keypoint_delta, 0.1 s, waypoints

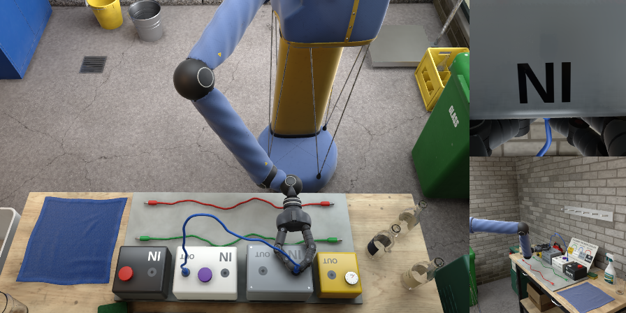R 163 1108 310, -1 2 -100, 100 -9 -2, 8, tips 0 -17 176, 15 14 178, -15 13 178. Base. Camera 1283, -2 85 53, 100 2 0

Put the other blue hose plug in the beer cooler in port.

R499509500508499500492500501t500533482i500474487m500473486 B500500499
